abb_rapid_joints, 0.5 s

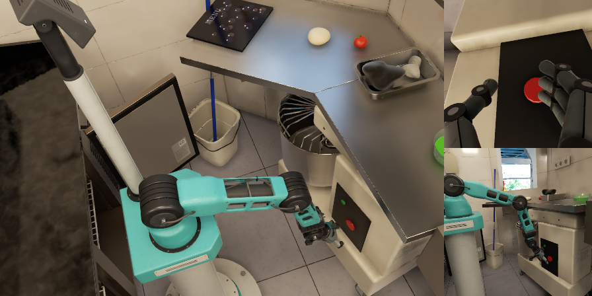R joints 5 103 70 -5 -25 -100, 581 -27 463, 53 3 -84, -6 100 -1, 46, tips 0 -31 121, 19 30 123, 0 30 123, -19 30 123. Camera 154 -626 2077, 6 59 -80, 95 -28 -14
MoveAbsJ [5.3,103.2,70.2,-5.1,-25.5,-100.0], vmax, fine, tool0;
g_MoveTo 45.6;
Set_thumb [0.0,-30.7,121.5];
Set_index [19.3,29.6,122.9];
Set_middle [0.0,29.6,122.9];
Set_ring [-19.3,29.6,122.9];

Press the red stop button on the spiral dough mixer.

MoveAbsJ [5.4,110.7,51.4,-4.9,-15.2,-99.1], vmax, fine, tool0;
g_MoveTo 46.2;
Set_thumb [0.0,-31.3,121.3];
Set_index [19.3,29.8,122.8];
Set_middle [0.0,29.8,122.8];
Set_ring [-19.3,29.8,122.8];
